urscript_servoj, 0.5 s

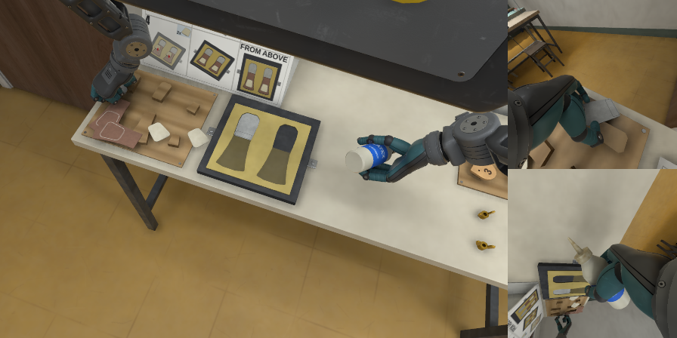R joints -23 44 -34 96 83 -47 112, 190 -151 136, 20 95 -23, -46 -12 -88, 12, tips 15 32 123, 21 58 123, 4 60 123, -12 65 121. L joints 16 51 -86 70 39 -56 -157, 201 479 10, 29 9 -95, 81 -55 19, 27, tips 16 -18 107, 16 -77 108, 6 -44 70, -10 -41 62. Torso joints 665. Base. Camera -280 -44 793, 45 12 -88, 35 -93 5
servoj([-0.3940, 0.7756, -0.5963, 1.6671, 1.4464, -0.8179, 1.9589]) # right
rq_move(224) # right
set_thumb([0.015, 0.032, 0.123]) # right
set_index([0.021, 0.058, 0.123]) # right
set_middle([0.004, 0.060, 0.123]) # right
set_ring([-0.012, 0.065, 0.121]) # right
servoj([0.2850, 0.8878, -1.5063, 1.2301, 0.6743, -0.9764, -2.7466]) # left
rq_move(182) # left
set_thumb([0.016, -0.018, 0.107]) # left
set_index([0.016, -0.077, 0.108]) # left
set_middle([0.006, -0.044, 0.070]) # left
set_ring([-0.010, -0.041, 0.062]) # left
set_torso([0.665])
set_base([0.000, 0.000, 0.0000])

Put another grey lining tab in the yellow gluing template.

servoj([-0.3912, 0.7779, -0.5988, 1.6699, 1.4383, -0.8216, 1.9739]) # right
rq_move(255) # right
set_thumb([0.017, 0.043, 0.120]) # right
set_index([0.020, 0.051, 0.121]) # right
set_ring([-0.012, 0.063, 0.120]) # right
servoj([0.2999, 1.0128, -1.4966, 1.4425, 0.6688, -1.0614, -2.7002]) # left
rq_move(191) # left
set_thumb([0.016, -0.019, 0.107]) # left
set_index([0.016, -0.073, 0.107]) # left
set_middle([0.006, -0.044, 0.069]) # left
set_ring([-0.010, -0.042, 0.060]) # left
set_base([0.000, 0.000, 0.0002])
